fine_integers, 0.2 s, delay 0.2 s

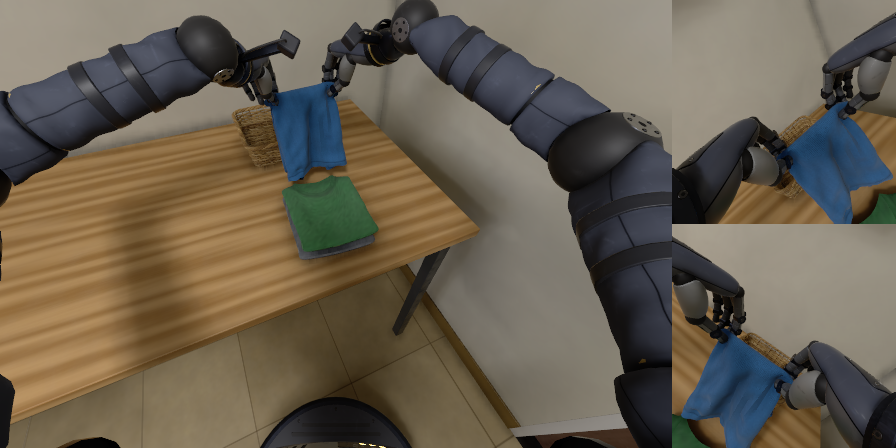R 737 9 230, 17 33 -93, 78 53 33, 0, tips 19 46 121, 16 63 126, 4 58 125, -13 54 122, -28 56 109. L 693 130 230, 34 -14 -93, -94 -7 -33, 0, tips 18 -46 121, 18 -61 126, 3 -59 126, -13 -52 122, -28 -54 110. Base. Head 0 50. Camera 128 0 498, 64 0 -77, 0 -100 0
73677,879,22994,13944,27446,5876,0,1925,4618,12136,1641,6267,12580,388,5805,12494,-1251,5393,12164,-2790,5551,10915,69265,13017,23015,-21429,20425,-5316,0,1806,-4583,12128,1836,-6130,12632,312,-5930,12555,-1301,-5184,12168,-2800,-5361,10955,0,0,0,-14,8714

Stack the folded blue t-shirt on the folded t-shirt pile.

69517,-546,20423,13910,27368,6149,0,2100,7617,10331,1968,3755,11570,477,4789,11981,-1251,5293,12164,-2782,5546,10916,65079,11632,20403,-21332,20352,-5464,0,2028,-7544,10319,1993,-3494,11508,433,-4705,11942,-1294,-5256,12157,-2794,-5358,10956,0,0,0,-17,8712
